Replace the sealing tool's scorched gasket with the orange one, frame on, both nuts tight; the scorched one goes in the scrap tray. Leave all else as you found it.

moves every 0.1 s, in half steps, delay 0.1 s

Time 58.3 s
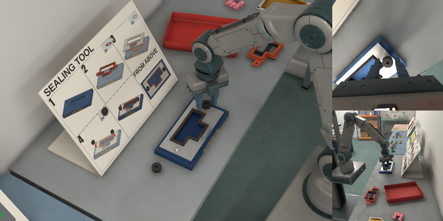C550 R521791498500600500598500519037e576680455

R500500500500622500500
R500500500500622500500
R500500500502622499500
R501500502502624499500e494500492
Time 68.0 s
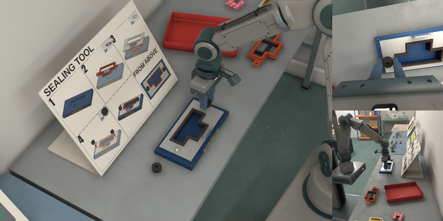C550 R521789498500600500443500418026e589682469

R514468527500564500500
R529478556499574498500
R540490580499576498500
R544502588500576497500
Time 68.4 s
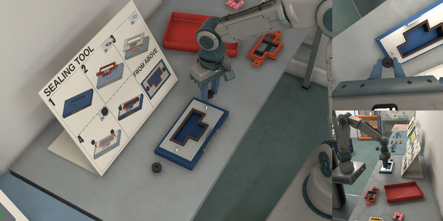C550 R525784506500600499412500453026e590681468

R535520574502578499500
R524536550502580499500
R511548524502578499500
R505552509502572499500
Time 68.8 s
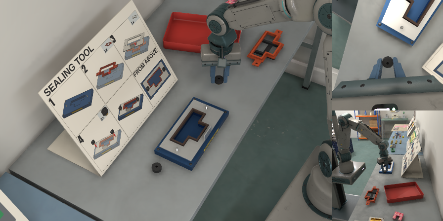C550 R532789520500600500400500509026e588684473

R501548502500560500500
R500538500500546500500
R500520500500526500500
R502506499500510500500
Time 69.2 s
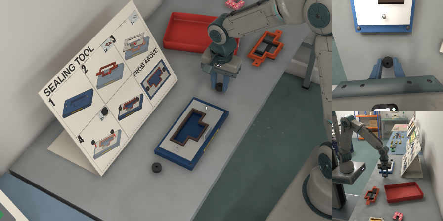C550 R532798520500600500412500547026e584686476

R502500499
hold
R500500500500500500516
hold
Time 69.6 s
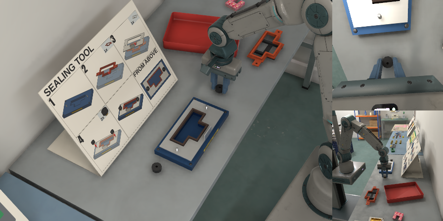C550 R532798520500600500413500549031e584686475

hold
hold
R500496500
R500478500
R499456498
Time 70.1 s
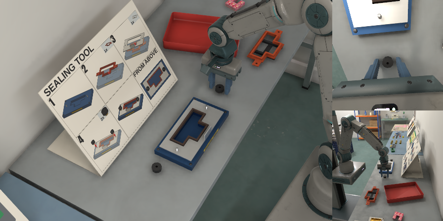C550 R532797520500600500413500549042e585685475

R498436494
R495430484500500500494
R488446453
R482472420499500498494
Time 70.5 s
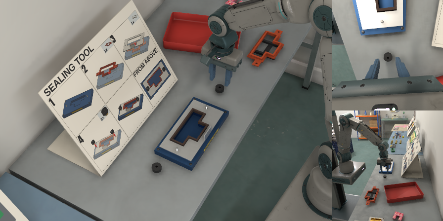C550 R531785518500600500413500549036e588681466

R478490401
R476498399500498500494
R477502396
R475502395500500500500
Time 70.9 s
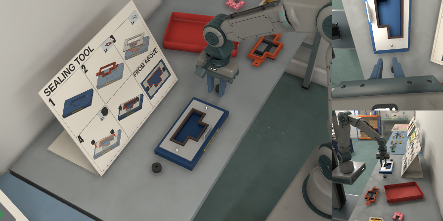C550 R527783500500600500413500549024e588678458

R478500401
R479500412
R485502433
R488502453
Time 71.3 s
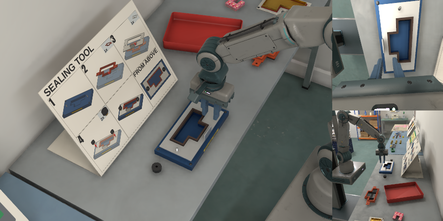C550 R522783477500600500413500548024e589676448

R494500477
hold
hold
hold
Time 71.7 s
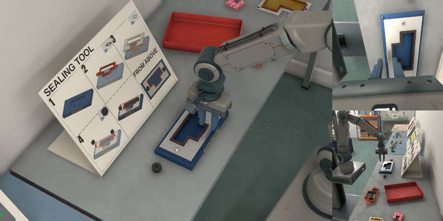C550 R521783473500600500413500549024e589676447

hold
R500522500
R502542499
R500550500
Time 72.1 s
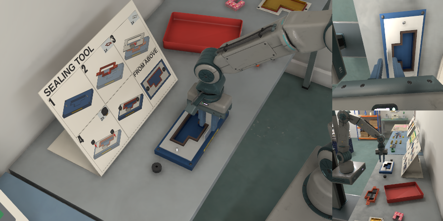C550 R521787473500600500413500549024e587676449

R500542500
R500526500
hold
hold
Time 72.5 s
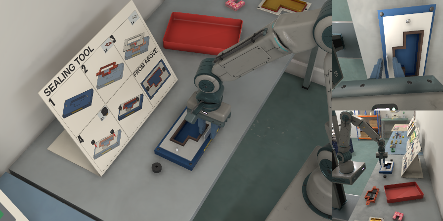C550 R521793473500600500413500548024e584678453

R500498500500500500476
hold
hold
hold
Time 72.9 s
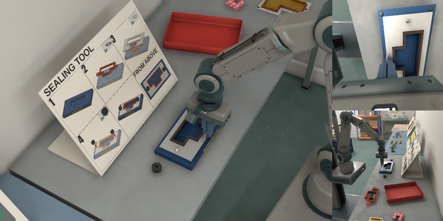C550 R521793473500600500413500549002e584678453

hold
hold
R500490500
R500480500
R500482500
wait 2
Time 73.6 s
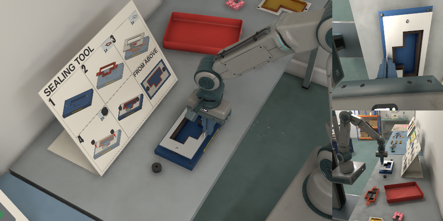C550 R521790473500600500413500549002e586677451

hold
R499478498
R498458497500496500500
R486452483500484500500
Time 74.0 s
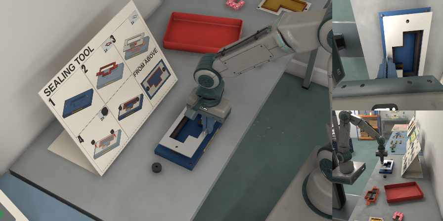C550 R521788473500600500412500548002e586677450

R471460467500468500500
R448476444500446500500
R435492427500428500500
R426500416498418501500
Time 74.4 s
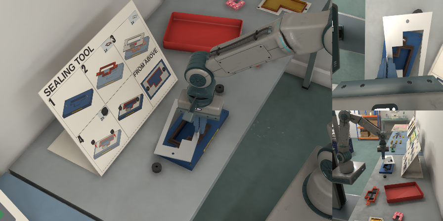C550 R513781464501600500402500520002e587676447

R423500413498416501500e448520534
R423500413500416503500e439524536
R423500415500416503500
R431504419498422501500
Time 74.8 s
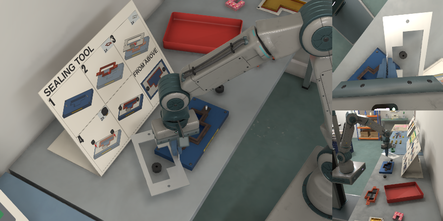C550 R495781444501600500412501453002e572682455

R439512429498430501500
R455528449498450501500
R474544470498472501500
R490554487500488503500
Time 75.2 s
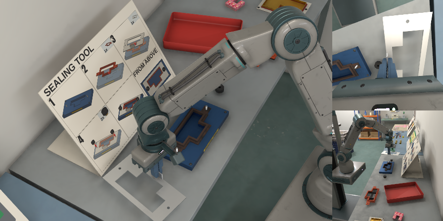C550 R485786432501600500436501423002e559689459

R498556497
R501550502
R501544502
R502526499
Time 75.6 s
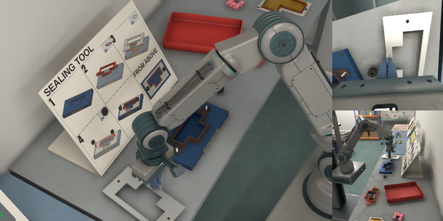C550 R485796432500600500438500422002e555692460

hold
hold
R501500502500502500522
hold
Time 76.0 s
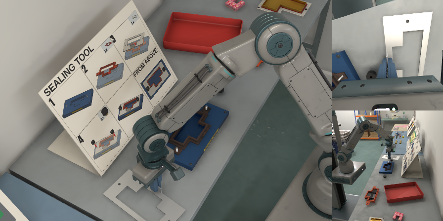C550 R485798432500600500437500422020e553693460

R501500502500500500500
hold
R500496500
R500476500
R500452503
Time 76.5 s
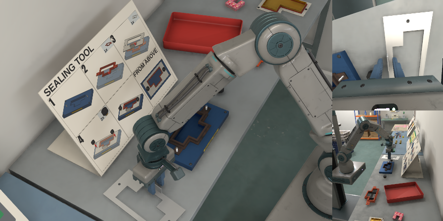C550 R485798432500600500437500422024e553693460

R503430508500506500505
R510426520500518500523
R527448550500544500500
R543476581499568498520
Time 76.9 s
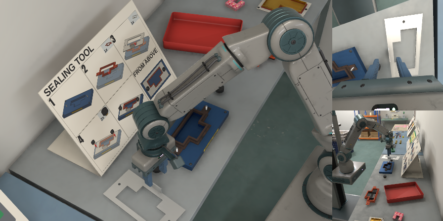C550 R487784435500600500430500428047e563686458

R551494597499582498500
R552502602500586497521
R552504602502586499500
R554504600502584499500
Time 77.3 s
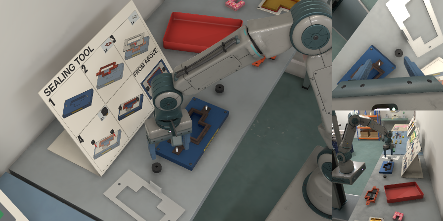C550 R497783455500600500402500480088e574681457

R553502596502582499500
R548504590500576500500
R537504570500558500500
R526502549502540499500
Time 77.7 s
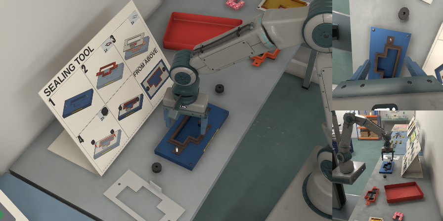C550 R508784475499600500407500537088e580679456

R511500524500520497500
R503500508
R501500502500500500500
R500500500
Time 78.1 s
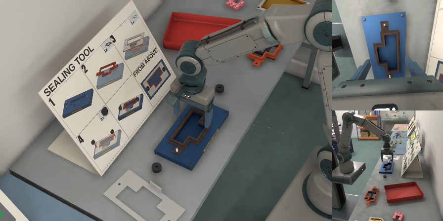C550 R510784479500600499413501549088e581679457

R500502500
R500514500
R500528500
R500540500
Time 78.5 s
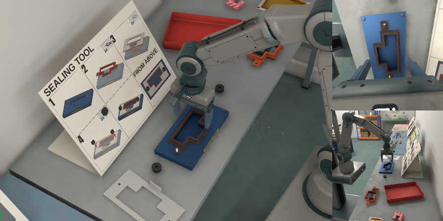C550 R510786479500600500413500549088e580680458

R502542499
R502536499
R502528499
R500516500
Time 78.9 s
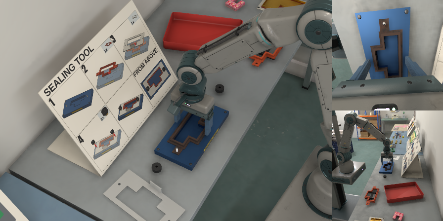C550 R510794479500600500413500549088e576682461

R500506500
hold
R500500500500500500472
hold
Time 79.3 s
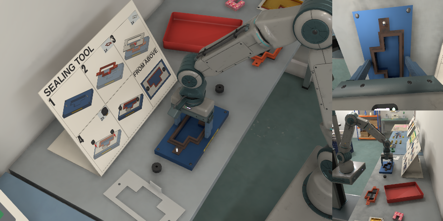C550 R510795479500600500413500549088e576682461

hold
hold
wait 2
R500480500
R500458500
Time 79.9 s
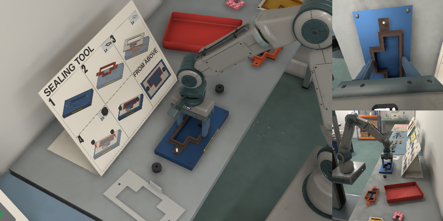C550 R510794479500600500413500549070e576682461

R502444503
R503446510500502500500
R505450529500510500500
R511458550500518500500
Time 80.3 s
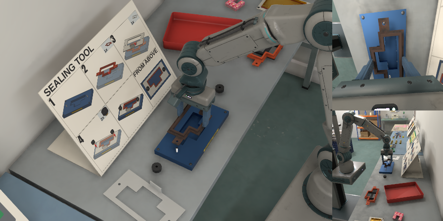C550 R511783482500600500414500551070e581679457

R518470578500528500500
R524478598500534500500
R526482607500538500500
R526484607502538499500
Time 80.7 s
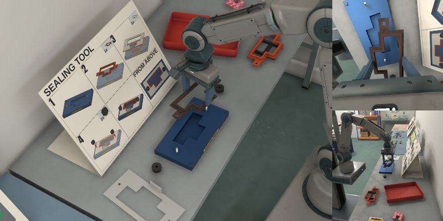C550 R515777500500600499428500570070e583680461

R524486608502538499500
R523490609500540500500
R520494612500540500500
R516498610500538500500
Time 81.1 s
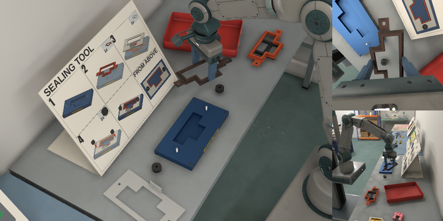C550 R520775521500600499448500586070e582683468

R511506611502538499500
R508510611502540499500
R506516610502538499500
R504520609501538502500
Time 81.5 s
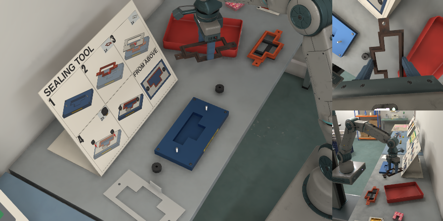C550 R522776547500600499478501597070e576693484

R502524608501538502500
R500524610500538500500
R499524605502536499500
R499524595502534499500
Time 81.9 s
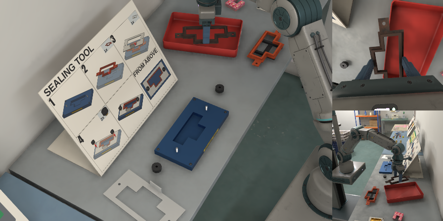C550 R522781570500600499505501600070e570709499

R501518573503526500500
R501512550501516502500
R501504524501508502500
R499500508
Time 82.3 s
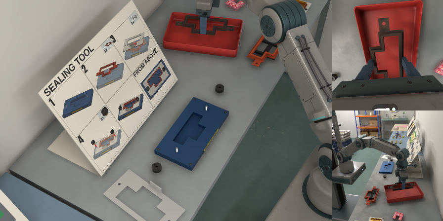C550 R522784581500600500519500598070e567721506

hold
R500498500
R500504500
R500520500
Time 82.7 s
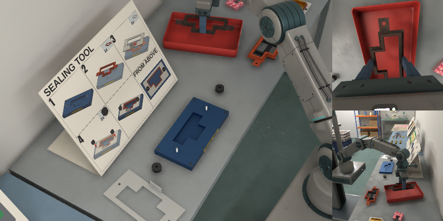C550 R522784581500600500519500598070e567721506

R500538500
R500550500
R500554500
R500548500
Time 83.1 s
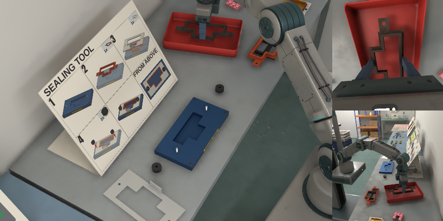C550 R522794581500600500519500598070e566722507

R500538500
R502520499
hold
R500506500
